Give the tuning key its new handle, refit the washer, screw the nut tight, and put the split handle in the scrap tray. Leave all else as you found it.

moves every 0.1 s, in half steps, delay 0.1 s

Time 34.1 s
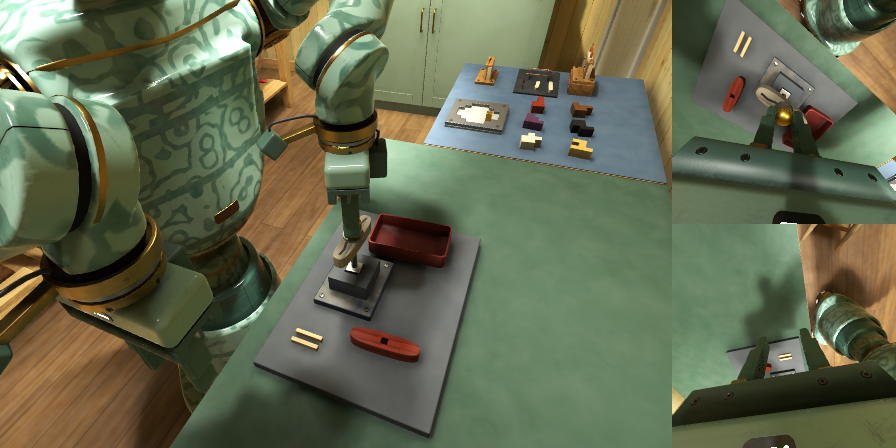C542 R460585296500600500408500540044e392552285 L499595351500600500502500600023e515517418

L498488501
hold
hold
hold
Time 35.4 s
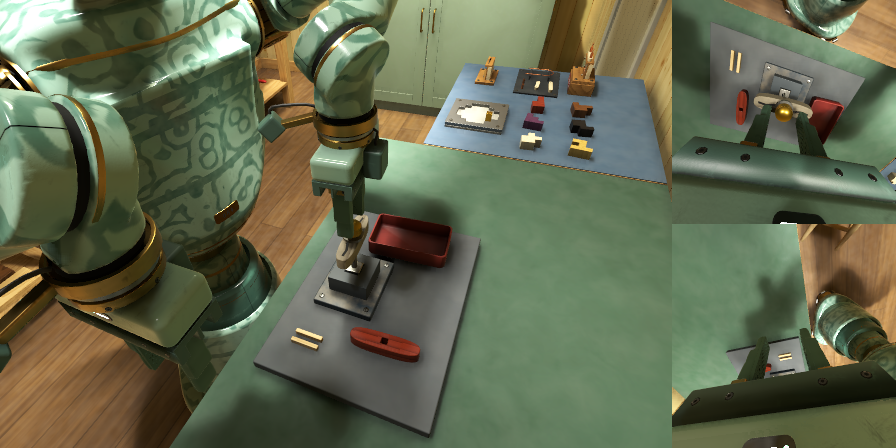C542 R460585296500600500408500540044e392552285 L499594351500600500552500585036e519523418

L500510500499614498500
L500510500501606497500
L500506500502568499500
L498502501
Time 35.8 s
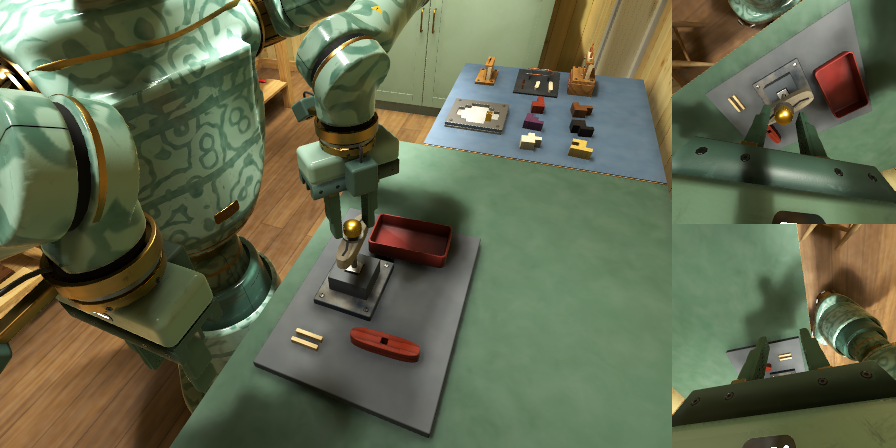C542 R460585296500600500408500540044e392552285 L499596351500600500595500531036e524532418

hold
hold
L500498500500500500464
hold
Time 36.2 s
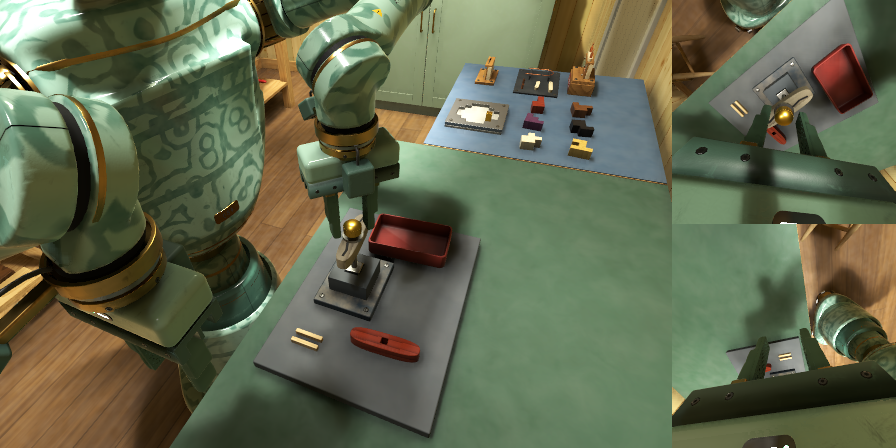C542 R460585296500600500408500540044e392552285 L499596351500600500596500529023e524532418

hold
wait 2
L498500501500496500500
L498500501498486501500
L498498501498458501500
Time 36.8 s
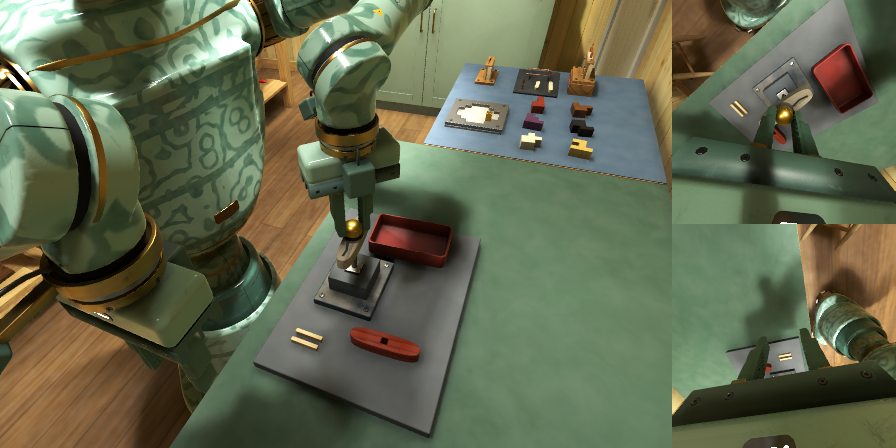C542 R460585296500600500408500540044e392552285 L499596351500600500595500531022e523531418

L498498501498428501500
L498498501500400500500
L498498501500384500500
L500498500498378501500
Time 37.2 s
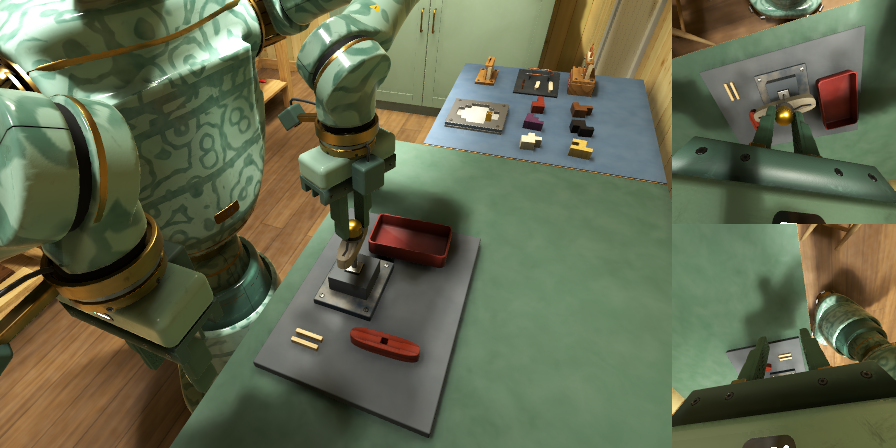C542 R460585296500600500408500540044e392552285 L499596351500600500563500578023e520524418

L500496500498384501500
L501490502500424500500
L498484501500470500500
L500478500
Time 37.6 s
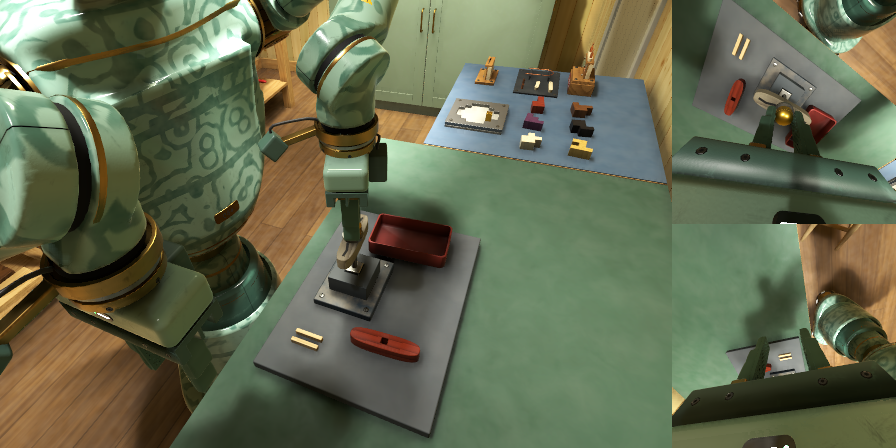C542 R460586296500600500408500540044e392552285 L499596351500600500502500600023e516518418

L499478503
L499488503
hold
hold
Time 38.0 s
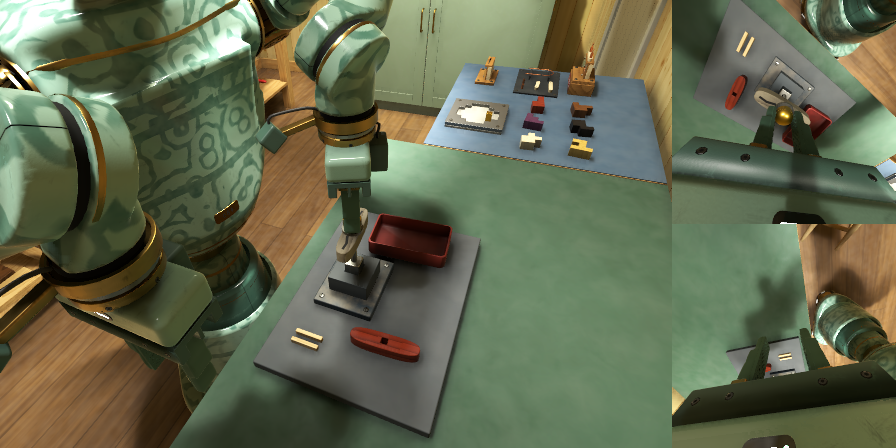C542 R460585296500600500408500540044e392552285 L499593351500600500501500600023e516517418

L498504501
L498512501
L500514500
L500512500
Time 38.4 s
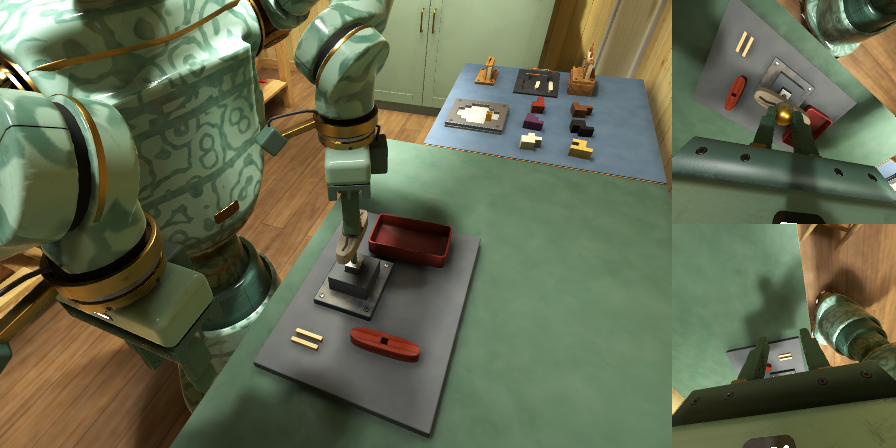C542 R460585296500600500408500540044e392552285 L499594351500600500501500600023e516518418

hold
hold
hold
L499498503500534500511
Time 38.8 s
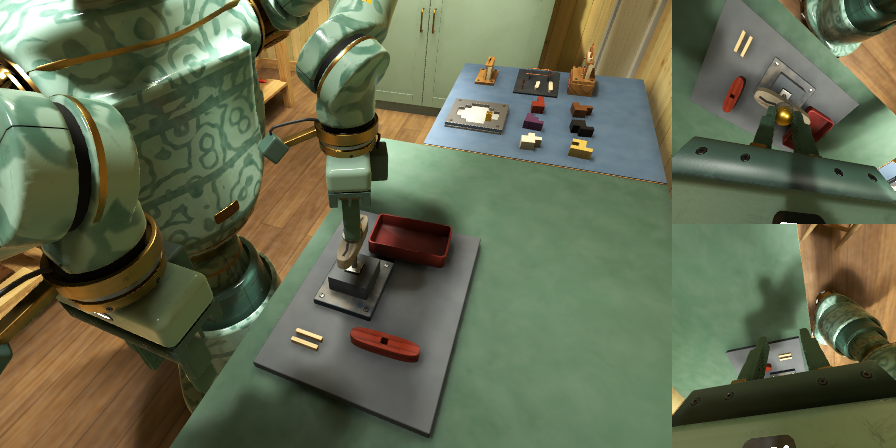C542 R460585296500600500408500540044e392552285 L499596351500600500501500600023e516518417

L499498503500572500500
L500498500500598500500
L500500500500612500500
L500500500502620499500
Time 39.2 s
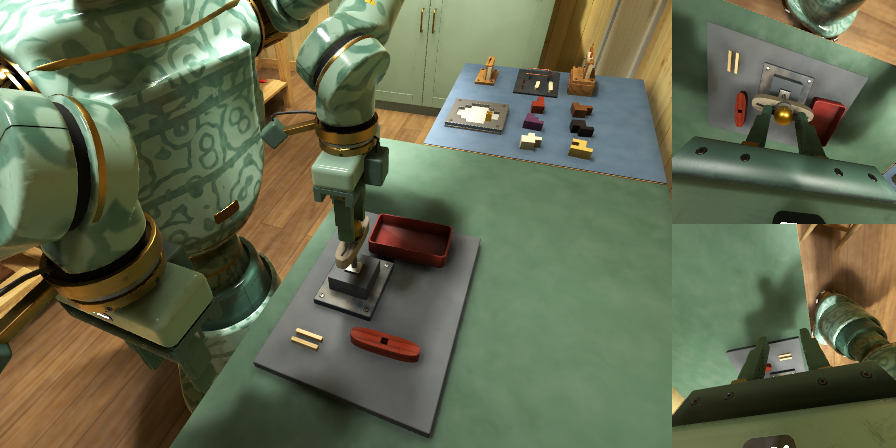C542 R460585296500600500408500540044e392552285 L499595351500600500553500585034e521526418

L498500501501622497500
L500500500499622498500
L499500503500622500500
L499500503502622499500
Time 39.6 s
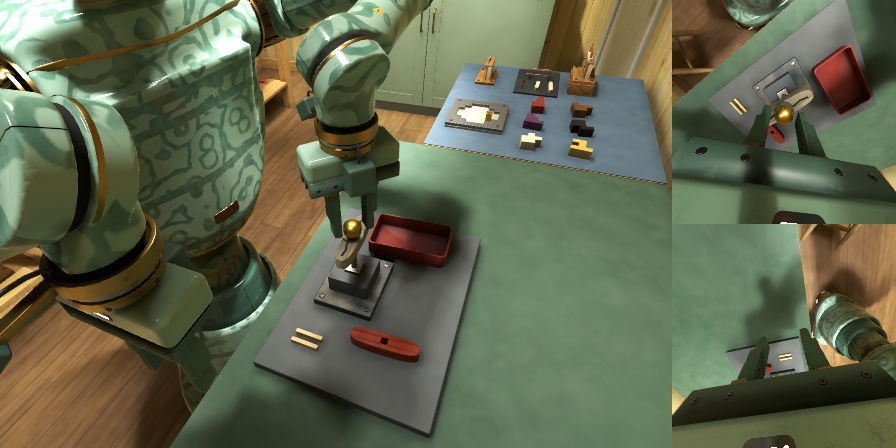C542 R460585296500600500408500540044e392552285 L499595350500600500599500511034e525536418

L498500501502622499500
L500500500502622499500
L500500500500620500500
L498500501499622498500
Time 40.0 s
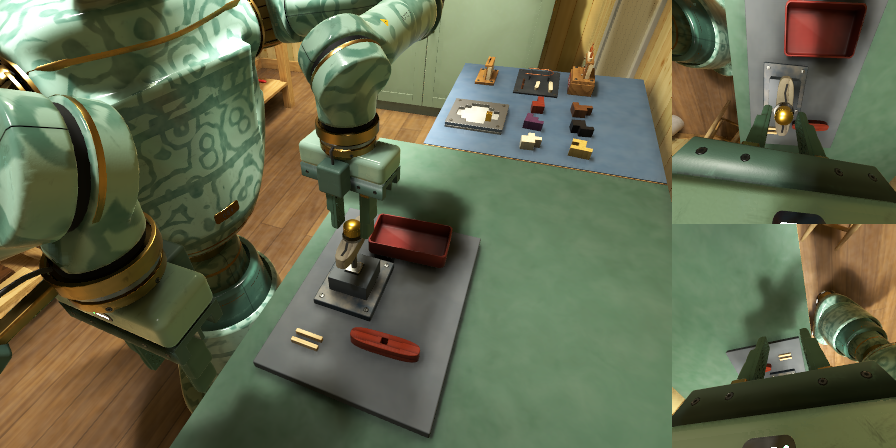C542 R460585296500600500408500540044e392552285 L499595351500600500571500429034e527546417

L498500501499622498500
L498500501502622499500
L500500500502622499500
L500500500500622500500e494548492
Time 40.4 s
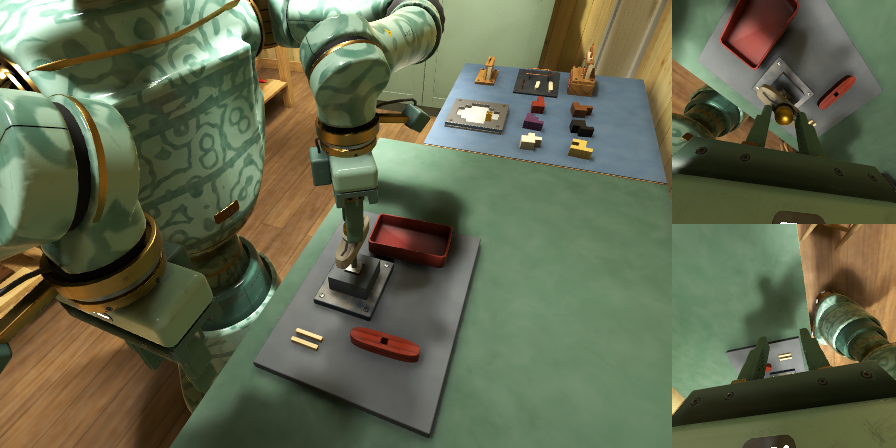C542 R460585296500600500408500540044e392552285 L499595350500600500489500401034e526555416

L498500501500622500500
L499500503499622498500
L498500501499622498500e496520495
L498498501500622500500e499502498
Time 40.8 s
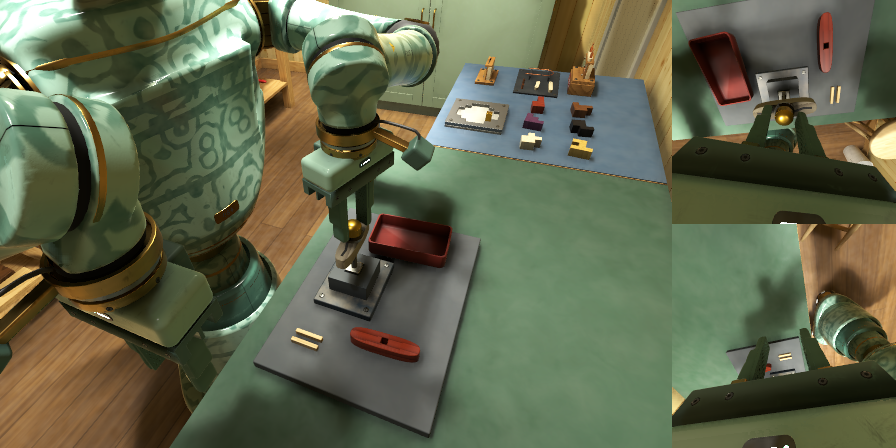C542 R460585296500600500408500540044e392552285 L499595350500600500416500446034e525563415

L500498500502622499500e499498498
L500498500500622500500e500498500
L498500501500622500500e500500500
L498498501500622500500
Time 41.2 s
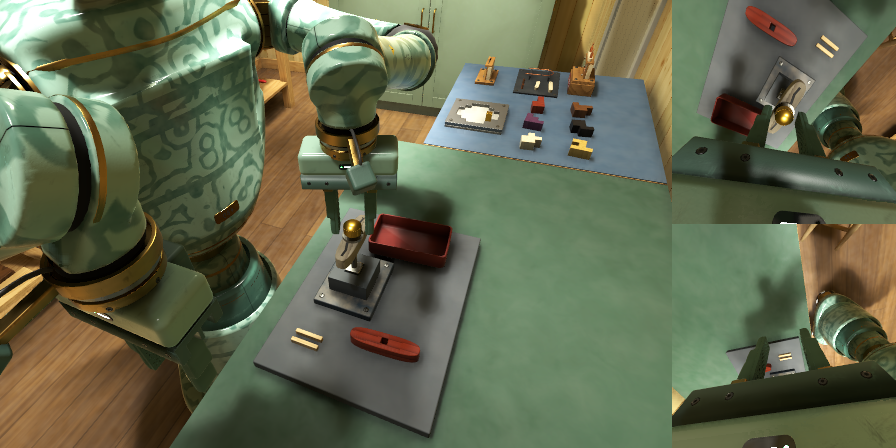C542 R460585296500600500408500540044e392552285 L499595350500600500405500533034e525562414

L498500501500614500500
L500500500500574500500
hold
hold
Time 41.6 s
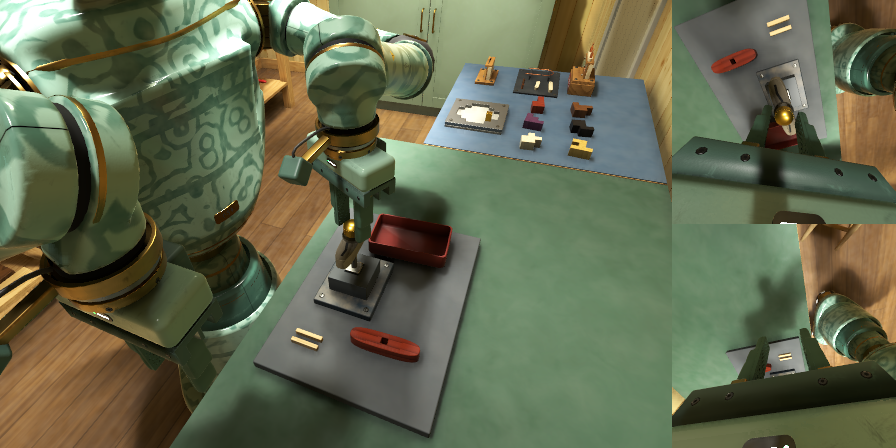C542 R460585296500600500408500540044e392552285 L499595350500600500445500584034e524566413

hold
L498498501500496500466
L498498501500484500500
L501498502500446500500
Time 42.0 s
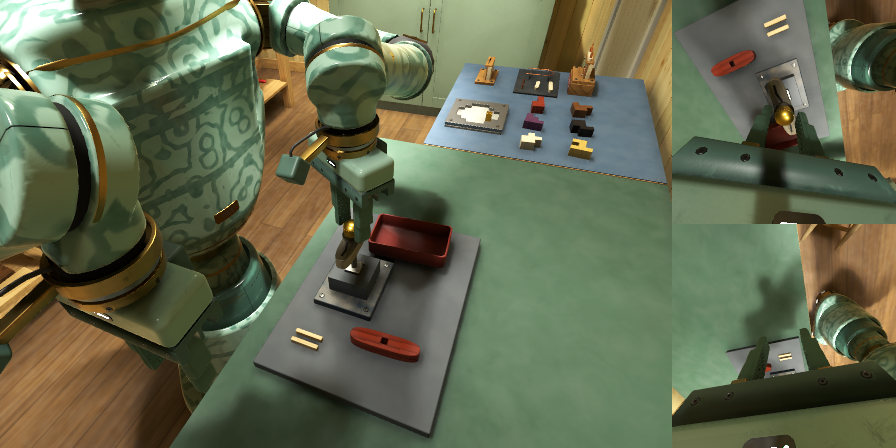C542 R460585296500600500408500540044e392552285 L499595350500600500444500583023e524566413

L501498502500404500500
L501498502500382500500
L500498500497378499500
L500498500497376499500
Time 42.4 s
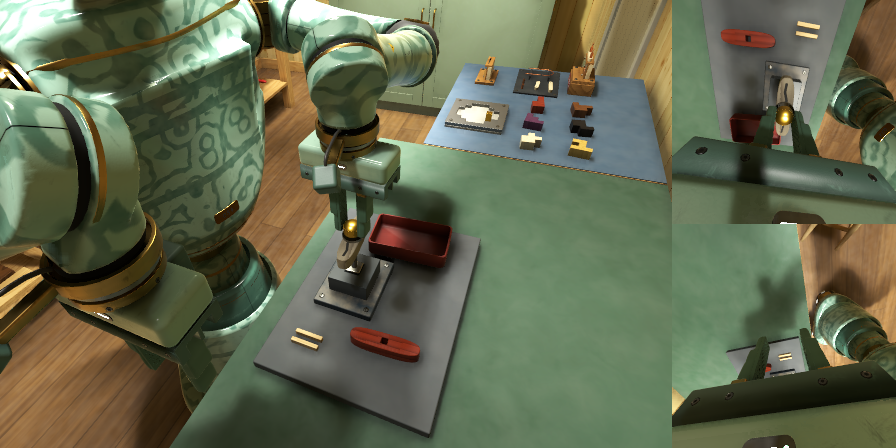C542 R460585296500600500408500540044e392552285 L499595350500600501404500529024e526557415

L500498500498376501500
L500496500500378500500
L499496503500376500500
L499496503500374500500
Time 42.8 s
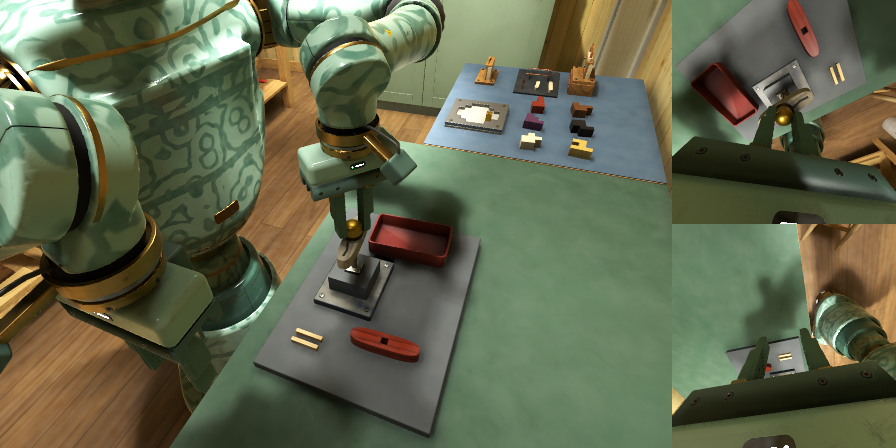C542 R460585296500600500408500540044e392552285 L499596350500600500418500443024e527547417

L498496501500376500500
L500496500500378500500
L498496501498376501500
L498496501498376501500
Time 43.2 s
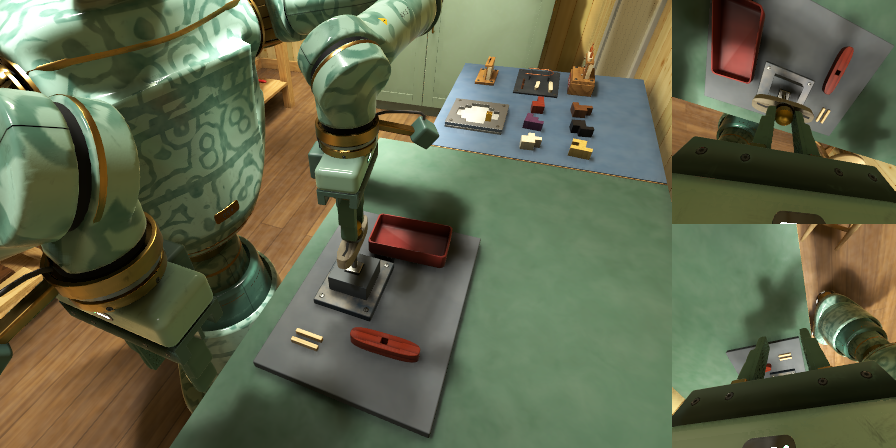C542 R460585296500600500408500540044e392552285 L499596351500600500494500400024e525537418

L498496501500378500500
L498496501500378500500
L498496501498374501500
L499496503498374501500
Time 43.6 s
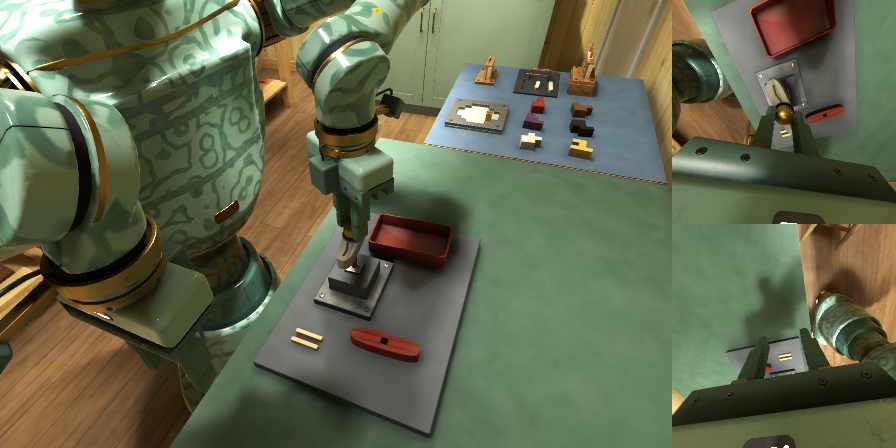C542 R460585296500600500408500540044e392552285 L499596350500600500574500432023e521527418

L499496503498376501500
L498496501498378501500
L498498501498376501500e476466496
L499498503500378500500e484478499
